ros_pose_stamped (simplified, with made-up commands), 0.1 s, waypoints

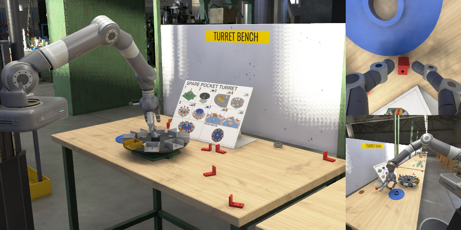R 354 602 902, 5 4 -100, -30 95 3, 31, tips 0 -28 176, 30 125 157, 0 26 178, -30 121 161. Base. Camera 1076 -1292 1450, -30 93 -23, 95 30 -3
pose: {position: {x: 0.3536, y: 0.6022, z: 0.9021}, orientation: {x: -0.153, y: 0.988, z: 0.018, w: 0.030}}
gripper: {position: 0.0308}
thumb: {thumb_x: 0.0000, thumb_y: -0.0284, thumb_z: 0.1757}
index: {index_x: 0.0303, index_y: 0.1247, index_z: 0.1568}
middle: {middle_x: 0.0000, middle_y: 0.0257, middle_z: 0.1781}
ring: {ring_x: -0.0303, ring_y: 0.1206, ring_z: 0.1607}
base: {forward: 0.0000, left: 0.0000, turn_left: 0.000}

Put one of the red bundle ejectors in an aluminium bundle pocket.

pose: {position: {x: 0.3535, y: 0.6028, z: 0.9021}, orientation: {x: -0.153, y: 0.988, z: 0.018, w: 0.030}}
gripper: {position: 0.0159}
thumb: {thumb_x: 0.0000, thumb_y: -0.0203, thumb_z: 0.1757}
index: {index_x: 0.0303, index_y: 0.1249, index_z: 0.1566}
middle: {middle_x: 0.0000, middle_y: 0.0175, middle_z: 0.1782}
ring: {ring_x: -0.0303, ring_y: 0.1243, ring_z: 0.1574}
base: {forward: -0.0009, left: 0.0000, turn_left: 0.000}
